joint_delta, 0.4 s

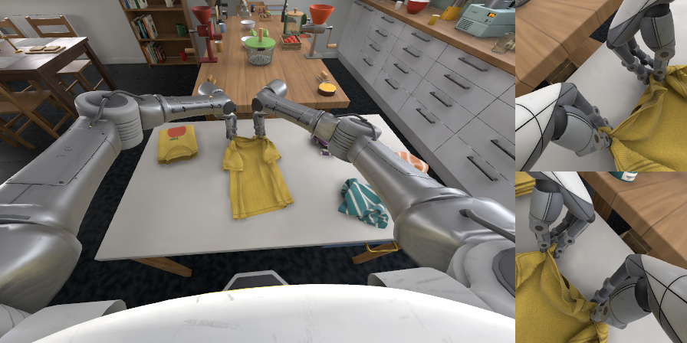R joints 66 24 -59 60 65 -69 27, 776 -72 848, -34 0 -94, 88 35 -32, 1, tips 17 40 136, 25 56 136, 7 57 137, -11 51 132. L joints 81 27 -90 60 90 -52 33, 775 60 846, -35 0 -94, -88 34 33, 0, tips 17 -43 135, 27 -57 137, 6 -48 133, -11 -51 132. Torso joints 723. Base. Camera 132 -6 1413, 60 -5 -80, -9 -100 0

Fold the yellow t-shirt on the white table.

R522500459473547520492499t503526490i497484494m499491496 L497483509464518486472501t502478491i495516493m500502499 B500500500
